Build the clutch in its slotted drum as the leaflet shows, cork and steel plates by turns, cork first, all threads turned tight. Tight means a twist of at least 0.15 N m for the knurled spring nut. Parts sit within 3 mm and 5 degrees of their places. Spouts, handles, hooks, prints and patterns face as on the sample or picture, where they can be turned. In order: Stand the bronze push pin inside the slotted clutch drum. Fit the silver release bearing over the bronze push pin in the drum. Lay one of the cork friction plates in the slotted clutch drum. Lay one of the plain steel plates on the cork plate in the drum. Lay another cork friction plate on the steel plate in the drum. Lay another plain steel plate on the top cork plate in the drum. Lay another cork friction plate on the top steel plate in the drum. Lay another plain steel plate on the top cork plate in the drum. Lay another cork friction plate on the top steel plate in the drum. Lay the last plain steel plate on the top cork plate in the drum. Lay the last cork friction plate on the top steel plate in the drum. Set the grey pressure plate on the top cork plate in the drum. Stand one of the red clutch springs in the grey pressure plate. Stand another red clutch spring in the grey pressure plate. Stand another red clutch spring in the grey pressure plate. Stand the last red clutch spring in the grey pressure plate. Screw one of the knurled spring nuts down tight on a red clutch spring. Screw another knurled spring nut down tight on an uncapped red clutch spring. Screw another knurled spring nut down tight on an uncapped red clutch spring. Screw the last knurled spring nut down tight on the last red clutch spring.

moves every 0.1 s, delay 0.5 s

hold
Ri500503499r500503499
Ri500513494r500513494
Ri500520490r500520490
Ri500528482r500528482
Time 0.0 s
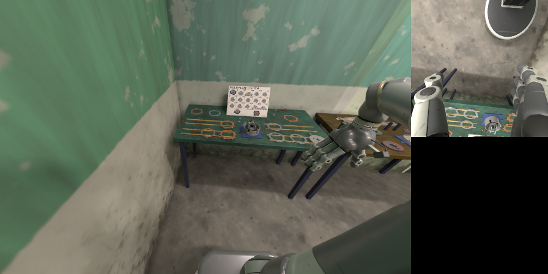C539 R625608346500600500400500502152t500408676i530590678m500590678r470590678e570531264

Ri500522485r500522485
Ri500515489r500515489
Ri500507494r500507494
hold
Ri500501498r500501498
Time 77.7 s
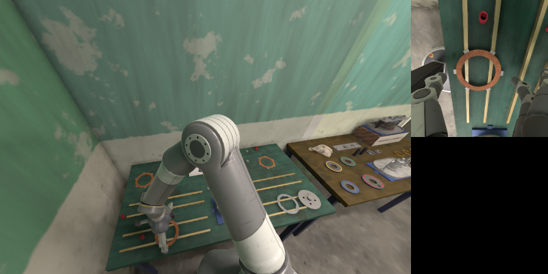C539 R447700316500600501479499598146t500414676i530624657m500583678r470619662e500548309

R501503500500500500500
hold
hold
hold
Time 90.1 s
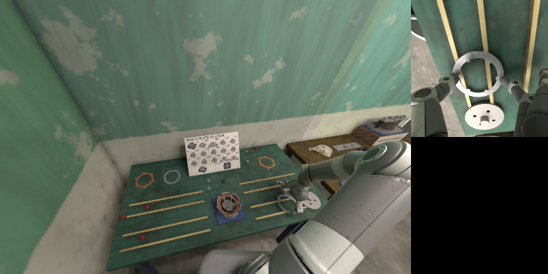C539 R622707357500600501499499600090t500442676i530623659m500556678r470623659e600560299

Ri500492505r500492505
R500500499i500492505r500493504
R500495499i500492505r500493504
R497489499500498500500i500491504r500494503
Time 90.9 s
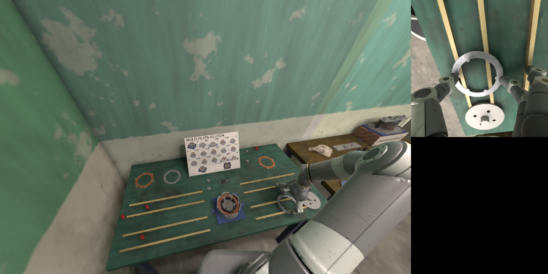C539 R622707356500600501499499600090t500441676i530603672m500555678r470604672e600560299

R466490498500482500500
R465490498500481500500
R465490498499481500500
R465490498499481500500
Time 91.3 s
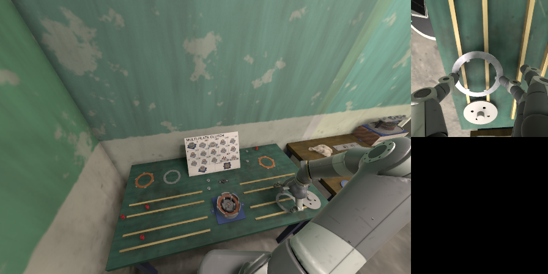C539 R617699356500600502488498599090t500441676i530595676m500555678r470599675e596555296

R466490498500481500500e489491494
R466490497500482500500
R466489497499482500500
R465490498499481501500
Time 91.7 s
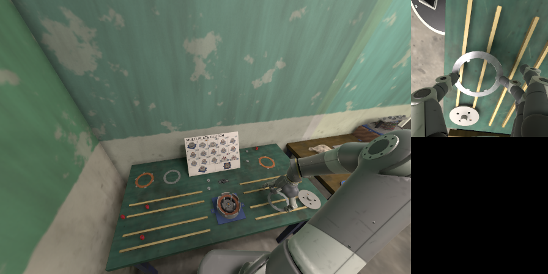C539 R601695355500600502460498592092t500440676i530595676m500555678r470596676e590549294

R466491498500481501500
R466491497500482500500
R466492498500482500500
R465493498499481500500
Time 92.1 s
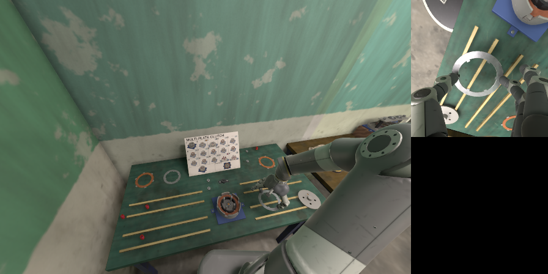C539 R586690353501600501436499577092t500440676i530594676m500555678r470596676e584544292

R466494498499481501500
R466496497500481501500
R465496498500482500500e495499503
R465497498500482500500e496500505
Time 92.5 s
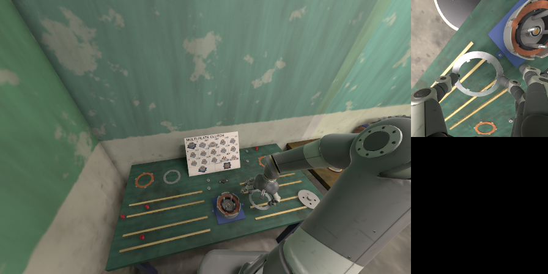C539 R571686352500600501416500555092t500440676i530594676m500555678r470596676e578540290

R466498498500481501500e495501506
R467499498499481501500
R468500498499482500500
R470500498500484500500
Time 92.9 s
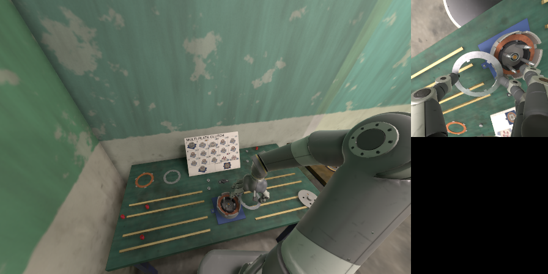C539 R554683351500600501403500525092t500440676i530594676m500555678r470596676e572538291

R475500498500487501500
R481500498500490501500
R488500499500493501500
R493500500500496500500
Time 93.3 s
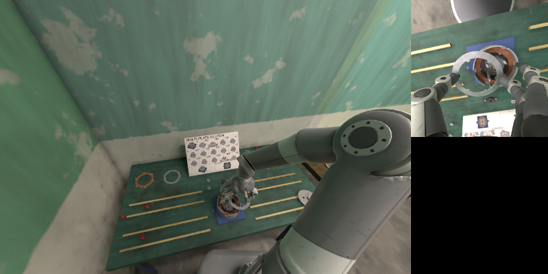C539 R541683350500600500400500500092t500440676i530594676m500555678r470596676e570538293

R497499500500499500500
hold
hold
hold
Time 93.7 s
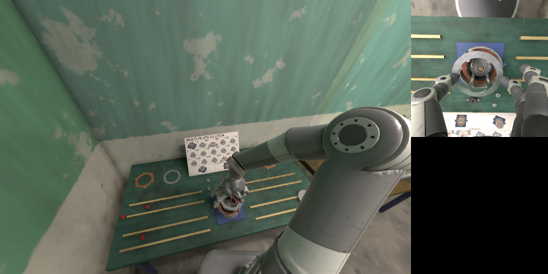C539 R531683349500600500402500481092t500440676i530594676m500555678r470596676e568539297

hold
R500500500
hold
hold
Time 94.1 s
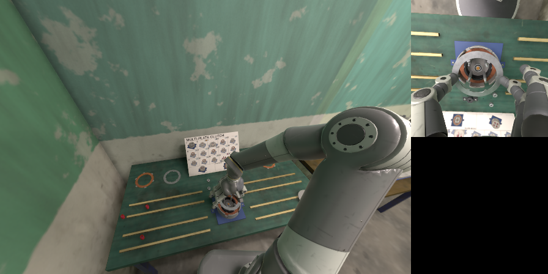C539 R530683349500600500402500479092t500440676i530594676m500555678r470596676e567539297

R500510500500499500500
R501520500500498500500
R500522500
R500519500
R499514499501500499500
R500510499
R500507500
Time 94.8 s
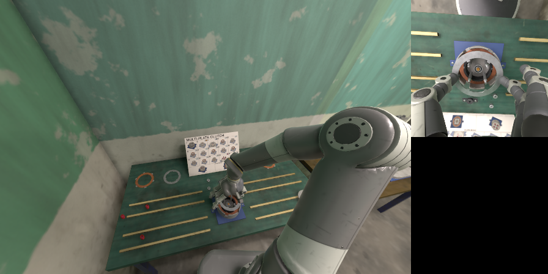C539 R530686349500600500402500478092t500440676i530594676m500555678r470596676e568540299

R500506500
R500503500
hold
hold
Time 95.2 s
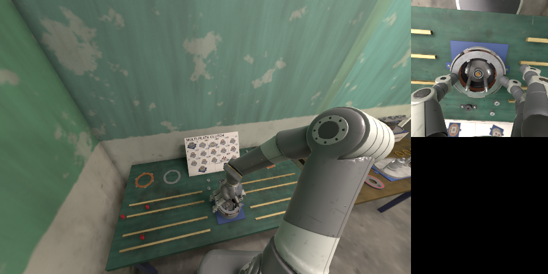C539 R530694349500600500403500477092t500440676i530594676m500555678r470596676e568544306

Rt500509500i500503499m500487500r500502499
Rt500503500i500514493m500496500r500513493
Rt500496500i500519489m500506501r500521487
Rt500494500i500521487m500510500r500519488
R500497500t500493500i500518487m500511500r500515489
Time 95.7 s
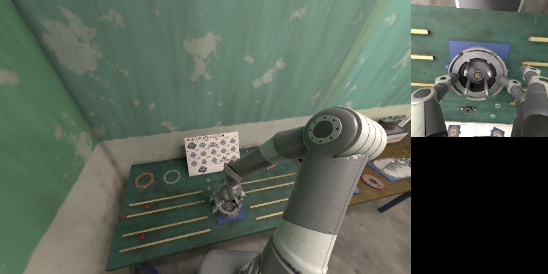C539 R530696349500600500402500478092t500440676i530594676m500555678r470596676e567545308

R500491500t500493499i500513490m500513499r500511491
R500482500t500489500i500507494m500503500
R500475500t500503501i500499501m500483500r500500499
R500476500t500502500i500501499m500499500r500502498
R500483500499500501500
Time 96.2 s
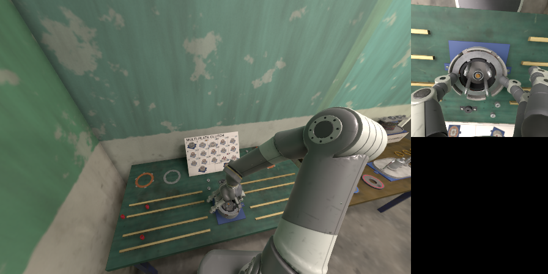C539 R530696349500600500402500478096t500438676i530615665m500557678r470616664e567544308

R500491500t500501499r500503498
Rm500504500
R500499500
hold
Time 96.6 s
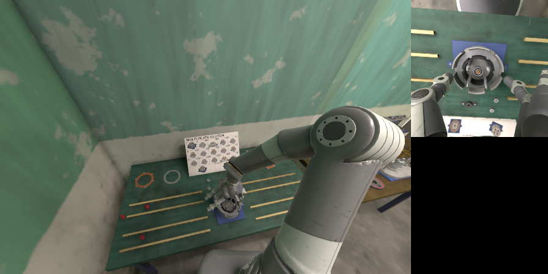C539 R530688349501600501403501477110t500429676i530624658m500562678r470623658e567541302

hold
hold
hold
hold
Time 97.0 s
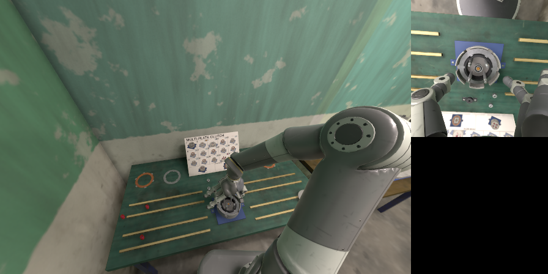C539 R530684349500600500403500477108t500433676i530625657m500564678r470625656e567539298

Rt500499500m500501500
Rt500492502m500507501
Rt500483502m500517501
Rt500479501m500522500
Rt500482499m500518499
hold
Rt500494498
Rt500497499
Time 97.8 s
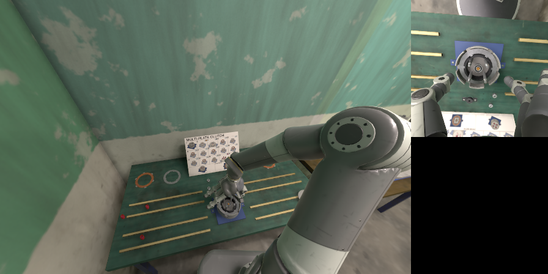C539 R530684349500600500403500477123t500426677i530625657m500572679r470625657e567539298

hold
R503500504t500507500m500491500
R510500511t500512500m500488500
R519500521500499500500t500512500m500489500e515509506
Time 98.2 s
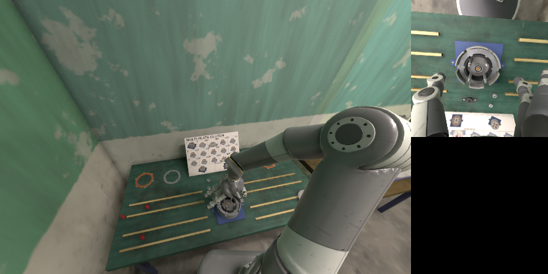C539 R530684349500600500403500477152t500409677i530625657m500590678r470625657e567539298

R527500530500498500500t500509499m500489499e520513509
R532500536500498500500t500507500m500489500e521515511
R534500538t500507500m500489500e520516512
R535502539500499499500t500507500m500488500e519518514
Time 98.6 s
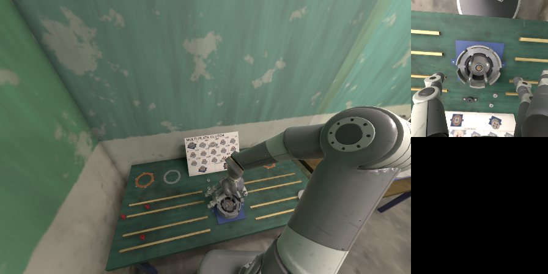C539 R531683350500600500403500477150t500411677i530625657m500585679r470625657e568539298

R536504539501498499500t500507499m500488500
R535506539501498500500t500507499m500488500
R535509539501498500500t500508499m500488500
R535511539t500508500m500488500
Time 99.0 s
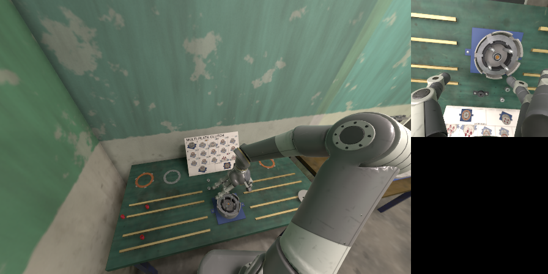C539 R544683366499600499403499475122t500424676i530625657m500569678r470625657e578546303

R534512539500498499500t500509500m500488495
R533512538t500510500m500488489
R534512538501499499500t500510500m500487483
R534511539501498499500t500510500m500489487
